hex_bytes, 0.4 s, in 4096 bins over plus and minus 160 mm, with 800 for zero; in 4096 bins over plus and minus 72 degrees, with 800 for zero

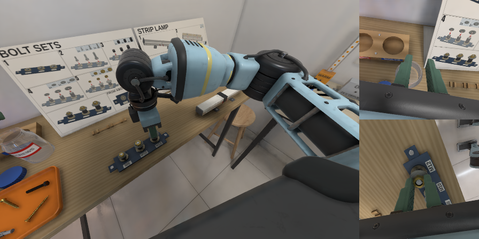R -90 326 240, 0 100 0, 39 0 -92, 18. L -457 209 190, -37 66 65, 87 0 50, 25. Base. Head -20 48. Camera 1184, 0 74 67, 100 0 0

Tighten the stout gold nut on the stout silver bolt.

800800800800800805B0F800800800800800800C5A800800800800800
